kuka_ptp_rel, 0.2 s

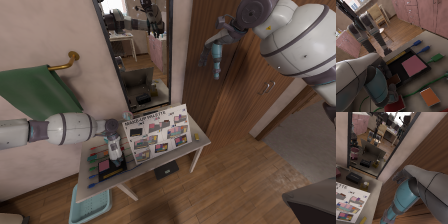R joints 81 64 -40 121 -112 96 -135, 614 -322 535, 0 0 -100, 100 0 0, 119, tips 21 -14 152, 30 130 154, 6 130 155. L joints 95 40 -122 91 112 -69 -127, 533 231 10, 9 3 -100, 97 22 10, 12, tips 25 -34 134, 26 -78 135, 8 -56 78. Torso joints 538. Base. Camera 147 -18 759, 70 -16 -70, -22 -97 0

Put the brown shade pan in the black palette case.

L: PTP_REL {A1 -0.06, A2 -0.28, A3 0.19, A4 -0.37, A5 0.13, A6 -0.19, A7 -0.04}
L: GRIP(0.0)
L: SET_thumb({thumb_x -1.2, thumb_y 4.0, thumb_z 1.6})
L: SET_index({index_x -1.1, index_y -4.9, index_z 2.4})
